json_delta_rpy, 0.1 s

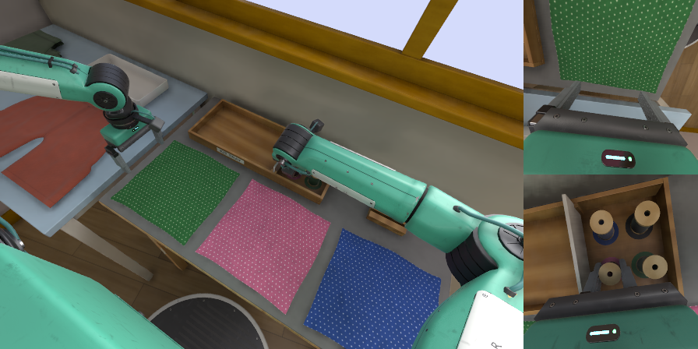R 636 12 27, 42 1 -91, 1 -100 0, 32. L 413 378 77, -1 0 -100, -100 1 1, 110. Base. Camera 203 -83 609, 51 24 -83, 51 -86 6

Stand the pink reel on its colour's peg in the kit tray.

{"right": {"position": {"x": -0.2, "y": -0.1, "z": -0.6}, "grip": 0.40}, "left": {"position": {"x": 0.1, "y": -0.2, "z": 0.8}, "grip": 0.64}}
